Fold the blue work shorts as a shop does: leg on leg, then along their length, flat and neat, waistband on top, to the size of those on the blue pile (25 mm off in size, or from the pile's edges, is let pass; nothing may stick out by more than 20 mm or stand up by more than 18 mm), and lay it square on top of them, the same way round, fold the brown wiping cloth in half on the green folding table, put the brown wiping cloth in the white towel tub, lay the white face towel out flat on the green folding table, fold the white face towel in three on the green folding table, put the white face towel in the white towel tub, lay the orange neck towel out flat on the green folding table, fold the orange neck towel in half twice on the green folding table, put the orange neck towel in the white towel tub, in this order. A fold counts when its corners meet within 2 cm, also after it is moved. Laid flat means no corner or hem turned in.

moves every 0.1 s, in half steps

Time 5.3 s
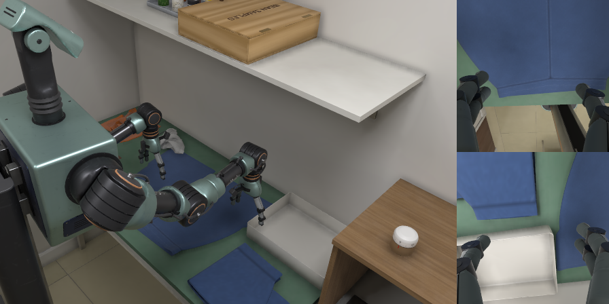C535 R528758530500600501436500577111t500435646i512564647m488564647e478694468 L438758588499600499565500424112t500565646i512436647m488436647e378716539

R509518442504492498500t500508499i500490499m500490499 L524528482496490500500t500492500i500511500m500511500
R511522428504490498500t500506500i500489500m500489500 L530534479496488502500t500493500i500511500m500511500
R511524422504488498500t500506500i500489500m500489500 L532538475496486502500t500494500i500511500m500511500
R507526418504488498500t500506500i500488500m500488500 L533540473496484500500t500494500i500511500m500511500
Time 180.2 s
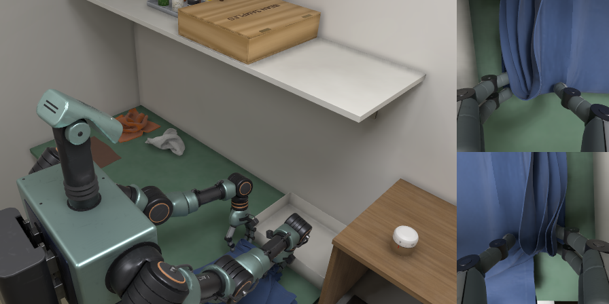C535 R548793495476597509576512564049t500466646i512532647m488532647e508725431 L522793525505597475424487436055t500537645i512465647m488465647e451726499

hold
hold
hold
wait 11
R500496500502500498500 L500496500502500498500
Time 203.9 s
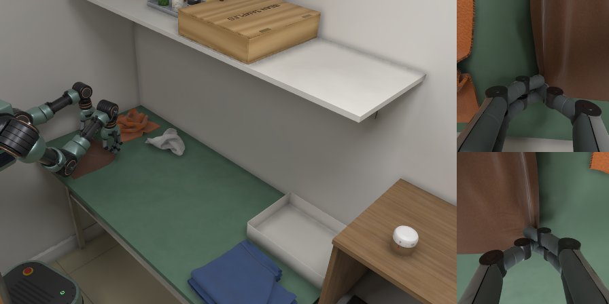C535 R378798670497600508575497566000t500501643i512496644m488504647e345763597 L345798705506600499430503429000t500513643i512506643m488504644e288747647

R498478496508500504500 L496478496498500494500
R498474496510500504500 L496474498498500492500
R498472496510498504500 L496472496498500492500
R498474496510498504500 L496472498498500494500
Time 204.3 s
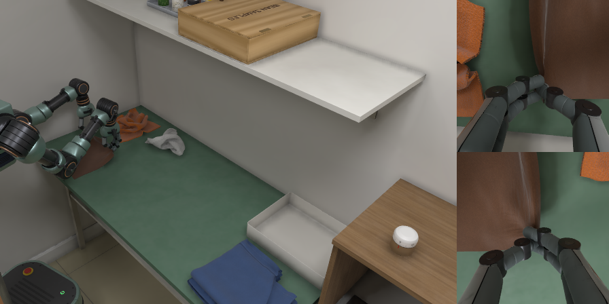C535 R377793670494599515575494566000t500501643i512496644m488504647e346764596 L345793705511599497430506429000t500513643i512506643m488504644e287748647

R498478496508500504500 L496478498498502494500
R498482496506500504500 L498482498498502494500
R498486498504500502500 L498488498
L498492498
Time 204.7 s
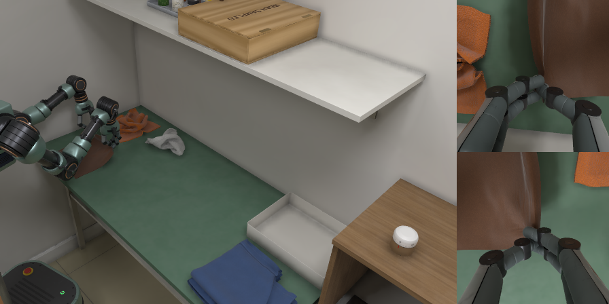C535 R377789670492598520575493566000t500501643i512496644m488504647e347765595 L345789704514599495430507429000t500513643i512506643m488504644e286749647

hold
hold
hold
hold
B494502500
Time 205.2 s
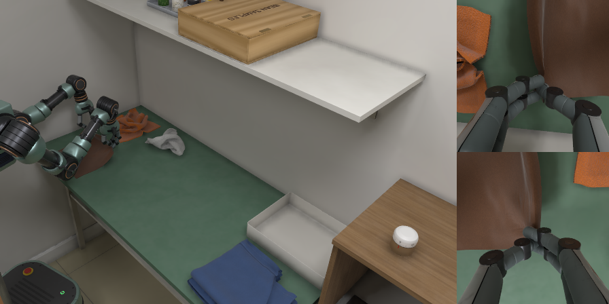C535 R377789670491598520575493566000t500501643i512496644m488504647e347765595 L345789704514599495430507429000t500513643i512506643m488504644e286749647

B482505500
R496494496 L496494496500500498500 B467509500
B455512500
B447514500
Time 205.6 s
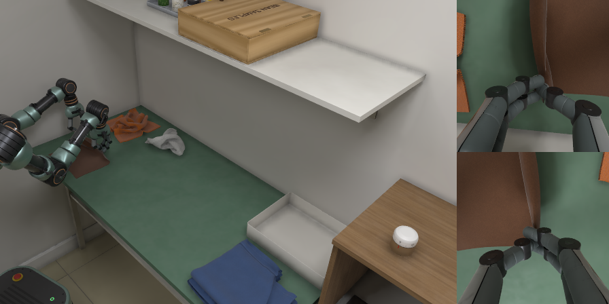C535 R366789659491598520575493566000t500501643i512496644m488504647e337765585 L333789693515599495430507429000t500513643i512506643m488504644e276749638

B444515500
B442516500
B446515500
B453513500
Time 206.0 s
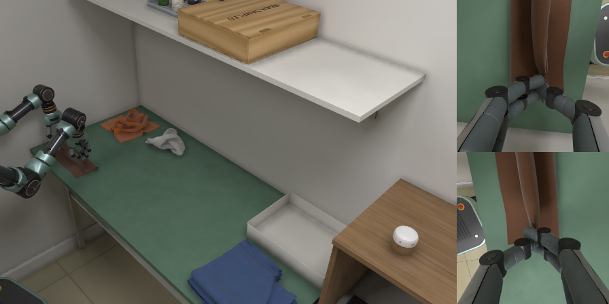C535 R348789641492598520575493566000t500501643i512496644m488504647e319765568 L315789675515599495430507429000t500513643i512506643m488504644e258749620

B463510500
B476506500
B490502500
hold
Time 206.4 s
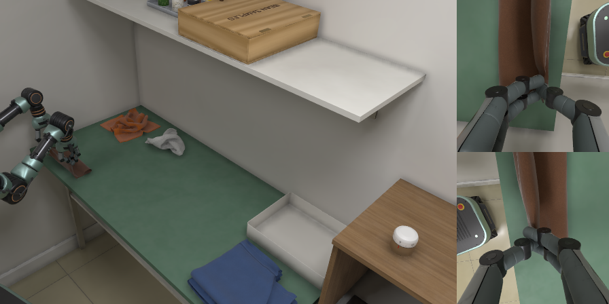C535 R341788634492598520575493566000t500501643i512496644m488504647e311764560 L308788669515599495430508429000t500513643i512506643m488504644e250748612

hold
hold
hold
hold
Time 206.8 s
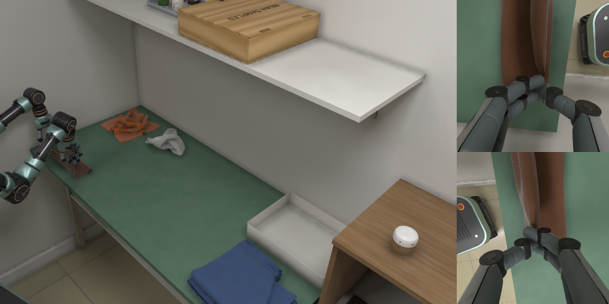C535 R342789635492598520575493566000t500501643i512496644m488504647e311765560 L309789669515599495430507429000t500513643i512506643m488504644e250749612

hold
hold
hold
hold
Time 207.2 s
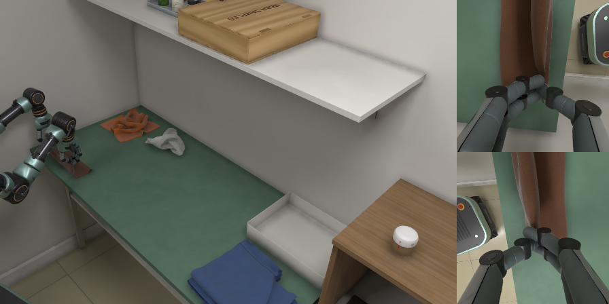C535 R342789635491598520575493566000t500501643i512496644m488504647e311765560 L309789669515599495430507429000t500513643i512506643m488504644e250749612

hold
R500488500502500498500 L500488500502500498500
R504480504502500496500 L504480502504500496500
R508470508504500494500 L510470506504500496500
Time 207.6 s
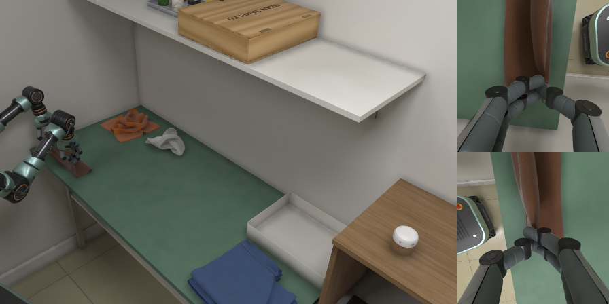C535 R343786636493598521575491566000t500501643i512496644m488504647e311764560 L310786670517599497430510429000t500513643i512506643m488504644e250748612

R512464510506500494500 L512464510506500494500
R514458512508500492500 L514458514508500492500
R516456514508500490500 L516456514510500490500i500514491
R516460514508500490500 L516460516510500490500
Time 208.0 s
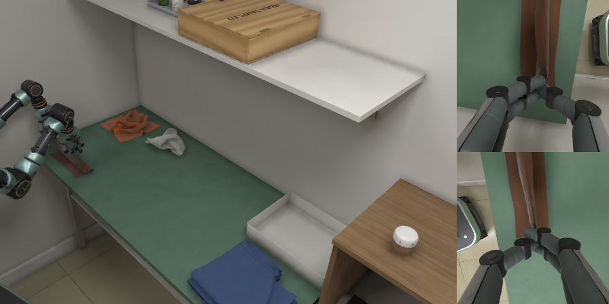C535 R346778639499596526574483565000t500501643i512496644m488504647e312762563 L314778673523597503431518430000t500512643i512508642m488504644e252746613

R518462516510500490500 L516464516510500490500
R518468514510500490500 L514470516508500492500
R518472514510500490500 L516472514510500492500t500476487
R516476516508500490500 L516476514510500490500
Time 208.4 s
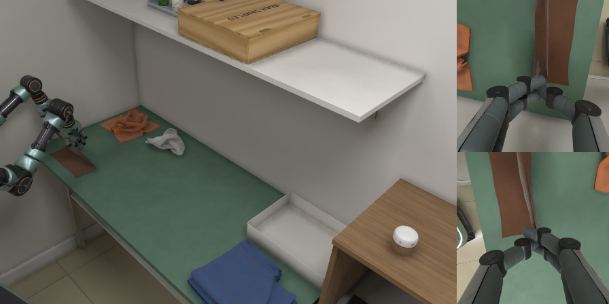C535 R350771643506594533572473564000t500501643i512496644m488504647e313760565 L318771677529595509432527432000t500512643i512508642m488504644e253744614

R516480516508502490500 L516478514510500490500
R516484514510502490500 L516482516510500490500i500514491m500519489
R518486514510500490500 L516486516510500490500
R518490514508500490500 L516490514508500492500
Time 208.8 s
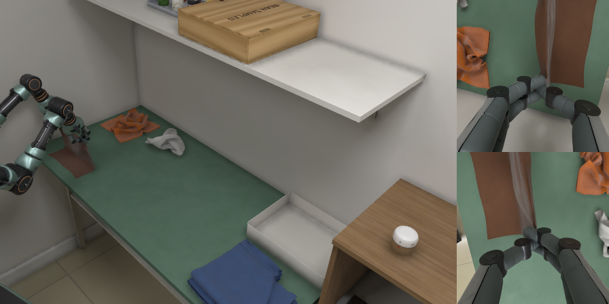C535 R354768647513591539570463561000t500501643i512496644m488504647e314759566 L322768681536592516435537434000t500512643i512508642m488504644e253743614

R518492514508500488500 L516492514510502492500
R516496514508500488500 L516496516510502490500
R516498516508500490500 L516500516508500490500
R520506518508500492500 L518506518508500492500
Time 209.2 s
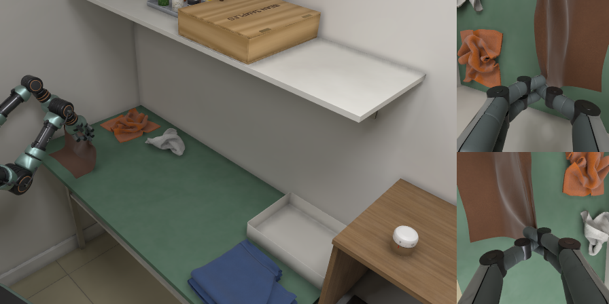C535 R358768650519588544567456559000t500501643i512496644m488504647e313759566 L326768684541589521437544436000t500512643i512508642m488504644e253743615

R522514518508500492500 L520512520510500492500
R522522518508500492500 L520520520508500492500
R522526518508500492500 L520526518508500492500
R520530516508500492500 L518528518508500492500
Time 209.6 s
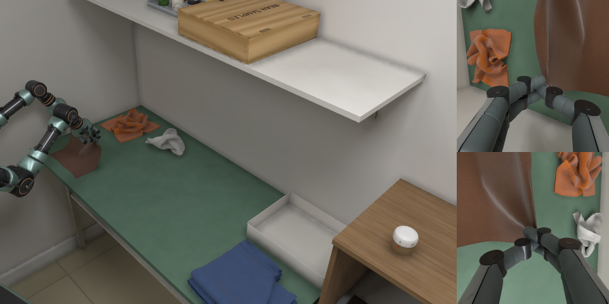C535 R364773656525583549564448556000t500501643i512496644m488504647e315760564 L331773690547584527440552440000t500512643i512508642m488504644e253742616

R516530514508500492500 L514530514508500492500
R512526510508500492500 L510528510508500492500
R506524504506500494500 L504526504506500494500
R500524500502500498500 L500524500502500500500i500515490
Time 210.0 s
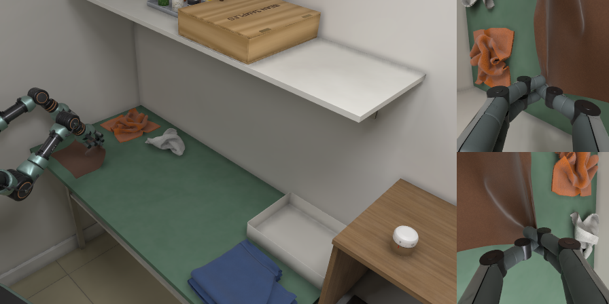C535 R366780658528580553561442554000t500502643i512495644m488504647e315763562 L334780692550581530442557442000t500512643i512508643m488504644e252744615

R498520496498500504500 L496522496496500504500
R494520492494500508500 L492518494494500506500
R490520490494500510500 L488520490492500506500
R488518486494498510500 L486520488492500508500
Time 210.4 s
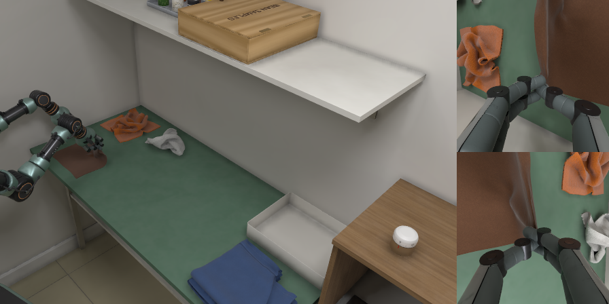C535 R365784657524583551564447556000t500501643i512495644m488504647e315763561 L333784691547584527440553440000t500512643i512508643m488504644e252743616

R484518482494498510500 L482518484492500508500
R480520480496500508500 L478516480492500506500
R476518478496500508500 L476518478494502506500
R472518473494498510500 L472518473494502508500
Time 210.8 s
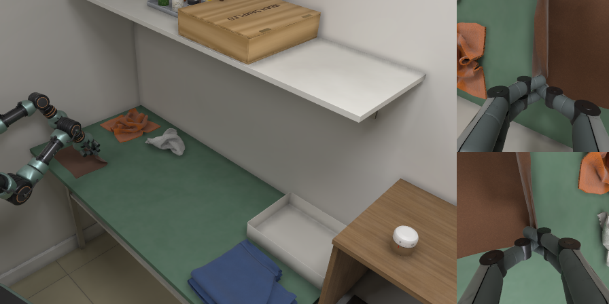C535 R360789652517587547567455558000t500501643i512495644m488504647e314765559 L328789687542588521437545437000t500512643i512508643m488504644e251746615

R471518471494498510500 L469518471492500508500
R471516469496500508500 L469516469492500506500
R471512471496500506500 L471512471494500506500
R474510476496500506500 L474510476496500504500
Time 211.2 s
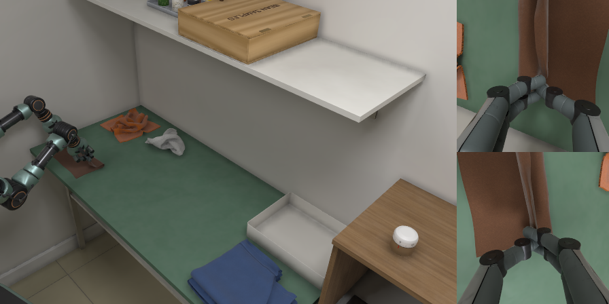C535 R354793646512589544569461560000t500501643i512495644m488504647e311768555 L321793681538591516435539434000t500512643i512508642m488504644e249751611

R482506482 L482506484498500502500
R492502490498500502500 L490502492498502502500
L496500496
hold
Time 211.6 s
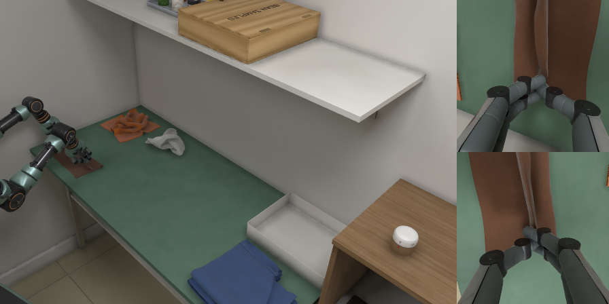C535 R352794645510590543570463561000t500501643i512495644m488504647e309769554 L320794679537592515434537435000t500512643i512508643m488504644e248753609

hold
R496498496 L496498496
R494502494500498502500 L494502494498500500500
R490506490500498504500 L490506492496500500500
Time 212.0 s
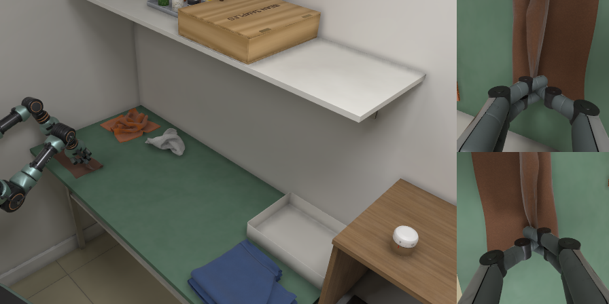C535 R352795644509590543570463561000t500501643i512495644m488504647e309769554 L319795678537592514434537434000t500510643i512511641m488504644e247754609

R488508488500498506500 L488508490496500500500i500512492
R486508486500500508500 L488510486494502500500
R484510484500500508500 L486510486494502500500
R484512482500498508500 L484512486494502502500
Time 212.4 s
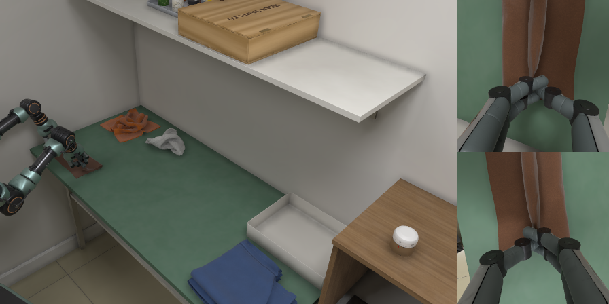C535 R349797641505590543571467562000t500501643i512495644m488504647e309771551 L317797676537592510434534433000t500510643i512511641m488504644e246756608

R484510482500498508500 L484512486494502502500
R484512482500498508500 L484510486494502500500
R484512484500498508500 L484512486494502500500
R486510486500498508500 L486512486494502502500
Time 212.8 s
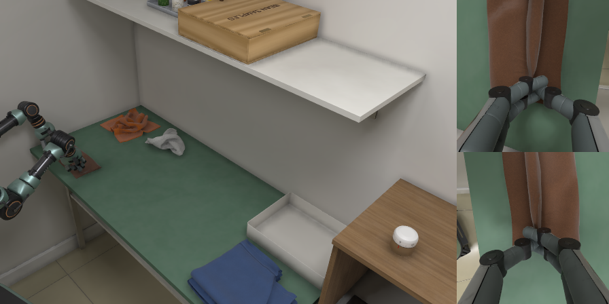C535 R345800637498590543572472563000t500501643i512495644m488504647e308773547 L313801673536593505432530433000t500510643i512510641m488504645e244758607

R488508486500498506500 L488508488494500502500
R490506488500498504500 L490506490496500500500m500519488
R492504492 L492504492
R496500496500500502500 Lt500478487
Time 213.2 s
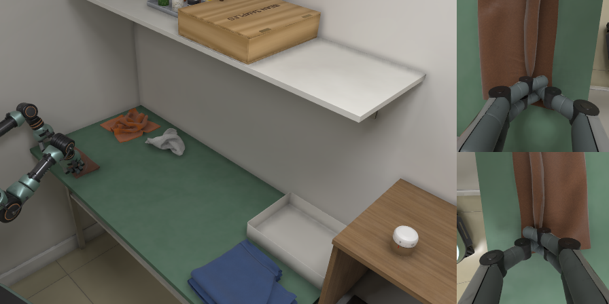C535 R343802636495590543572474564000t500501643i512495644m488504647e308774545 L311802671536593502432528432000t500510643i512510641m488504645e243759607

L498498498498500500500
hold
hold
Rt500522484m500476486 Li500511492m500518488
R498498498t500511491i500494494m500486491 Lt500487493i500500498m500507494
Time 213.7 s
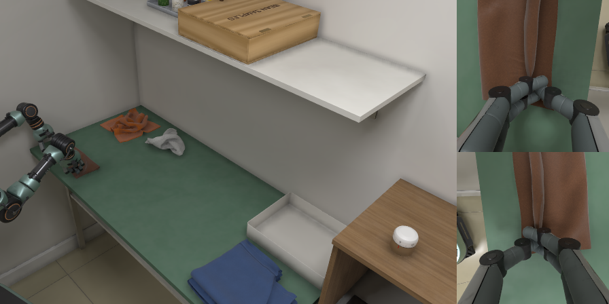C535 R343802636495590543573474564000t500501643i512495644m488504647e308774545 L311802671536593501432527432000t500510643i512510641m488504645e243759607

Rt500488500i500515501m500507498 Lt500504500i500484503m500485501
Rt500477502i500525502m500522499 Lt500517503i500470505m500472502
Rt500470504i500530503m500525501 Lt500522504i500467505m500472503
Rt500474505m500519502 Lt500518503i500473504m500476501
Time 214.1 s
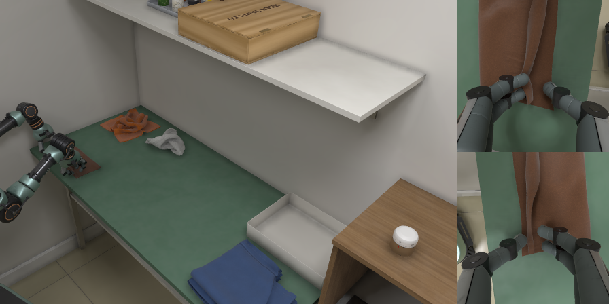C535 R343802636495590543573474564016t500483644i512514645m488519646e308774545 L311802671536593501432527432021t500522645i512487646m488483646e243759607

Lt500507501m500489500
Li500494500
Rt500499500
hold
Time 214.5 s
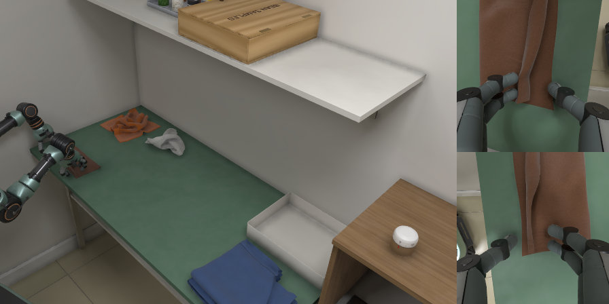C535 R343802636495590543573474564039t500471645i512528646m488527647e308774545 L311802671536593501432527432040t500529645i512473647m488472646e243759607

hold
hold
hold
hold
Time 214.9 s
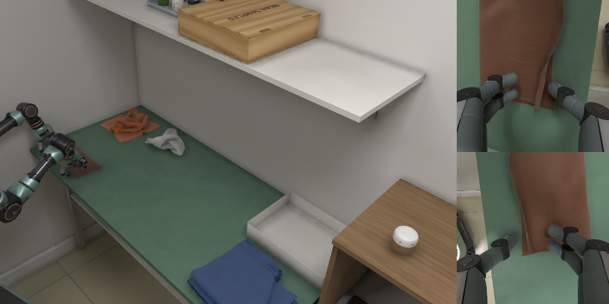C535 R343802636495590543573474564039t500471645i512528646m488527647e308774545 L311802671536593501432527432040t500529645i512472646m488472646e243759607

hold
R498496498 L498496498t500501500
R498492498496500500500 L498492498500500502500
R498486500494502500500 L498486498500500506500
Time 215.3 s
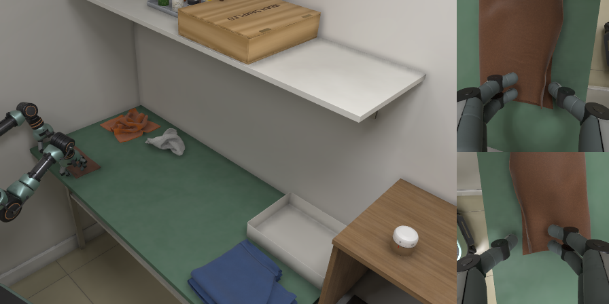C535 R343801635495591541573475564039t500471645i512528646m488527647e308774546 L311801671535594501432526432040t500529646i512472646m488472646e243759607

R500482500492502500500 L498480498500500508500
R498480500490500502500 L498478496498498508500
R498478498490502502500 L498476496498498510500t500499500
R498476498490502502500 L496476496498500510500
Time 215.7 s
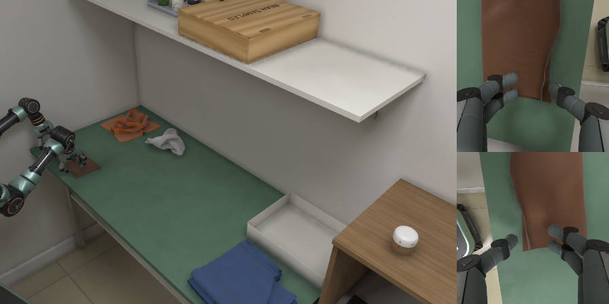C535 R343797635494594535574481564039t500471645i512528646m488528647e309771550 L311797671528596500431521431040t500529646i512472646m488472646e245756608

R498476498488500502500 L496476496498500510500
R498478500488500502500 L496478496498498510500
R498482500492502500500 L498480498498498508500
R498486500494502500500 L498486498
